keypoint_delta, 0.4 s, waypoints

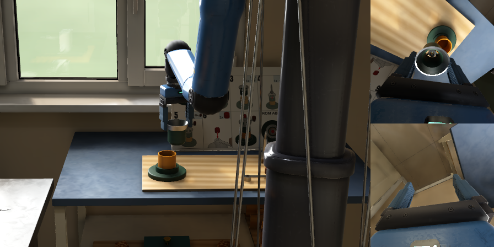R 751 543 1754, 0 100 0, -97 0 23, 94. L -15 587 1801, 0 100 0, -91 0 -41, 73. Base. Camera 1513, 1 31 95, 100 -2 0

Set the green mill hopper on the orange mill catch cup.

R500500499 L472517478509501506492501496 B501500500
